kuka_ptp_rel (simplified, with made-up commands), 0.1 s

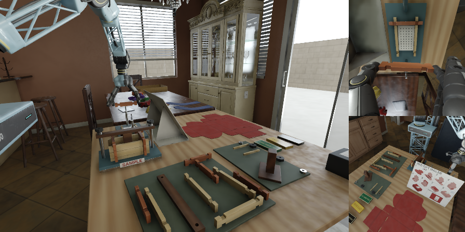R joints -22 52 42 87 -38 54 -101, 555 585 212, 0 5 -100, -100 6 1, 135, tips 0 -82 177, 30 107 171, 0 77 178, -30 107 171. Torso joints 529. Base. Camera 411 -573 439, 37 88 -29, 92 -40 -4

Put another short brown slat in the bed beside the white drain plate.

PTP_REL {A1 -0.69, A2 1.72, A3 -0.95, A4 -0.34, A5 -0.82, A6 -1.32, A7 0.23}
GRIP(120.5)
